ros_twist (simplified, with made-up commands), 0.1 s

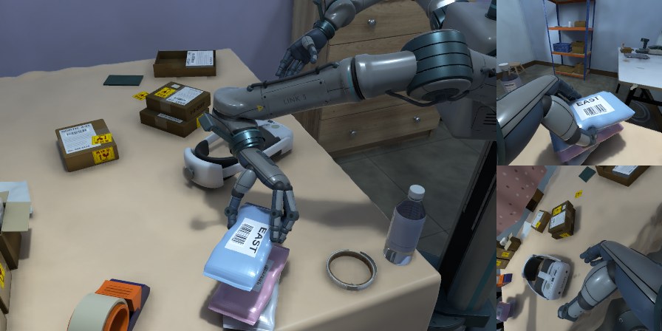R 486 -116 149, 13 93 -34, 77 -31 -55, 93, tips 15 -10 122, 21 103 119, 4 105 123, -13 105 119, -28 101 98. L 554 484 124, 19 63 -75, 90 -43 -13, 67, tips 18 -6 122, 20 -87 123, 4 -89 123, -12 -86 120, -28 -86 105. Camera 526 990 622, 6 -80 -59, -100 -8 0

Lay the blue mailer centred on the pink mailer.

right_twist: {linear: {x: 0.000, y: 0.000, z: 0.000}, angular: {x: 0.00, y: 0.00, z: 0.00}}
right_gripper: {position: 0.093}
right_thumb: {thumb_x: 0.000, thumb_y: 0.000, thumb_z: 0.000}
right_index: {index_x: 0.000, index_y: 0.000, index_z: 0.000}
right_middle: {middle_x: 0.000, middle_y: 0.000, middle_z: 0.000}
right_ring: {ring_x: 0.000, ring_y: 0.000, ring_z: 0.000}
right_little: {little_x: 0.000, little_y: 0.000, little_z: 0.000}
left_twist: {linear: {x: -0.002, y: 0.000, z: -0.091}, angular: {x: -0.05, y: 0.04, z: 0.01}}
left_gripper: {position: 0.052}
left_thumb: {thumb_x: 0.000, thumb_y: 0.000, thumb_z: 0.000}
left_index: {index_x: 0.000, index_y: 0.000, index_z: 0.000}
left_middle: {middle_x: 0.000, middle_y: 0.000, middle_z: 0.000}
left_ring: {ring_x: 0.000, ring_y: 0.000, ring_z: 0.000}
left_little: {little_x: 0.000, little_y: 0.000, little_z: 0.000}
